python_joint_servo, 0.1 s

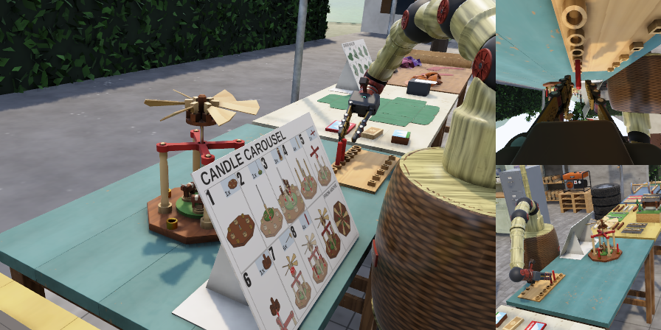R joints 82 70 16 40 26 107 24, 227 -573 98, 31 79 -52, -93 36 0, 30. Torso joints 318. Base. Camera 352 740 500, 13 -92 -38, -99 -16 5
arm.servo_j([1.432, 1.225, 0.283, 0.689, 0.448, 1.866, 0.421])
arm.gripper.move(0.030)
torso.move(0.318)
base.move(0.000, 0.000, 0.000)

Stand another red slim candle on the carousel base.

arm.servo_j([1.419, 1.170, 0.335, 0.755, 0.447, 1.795, 0.403])
arm.gripper.move(0.000)
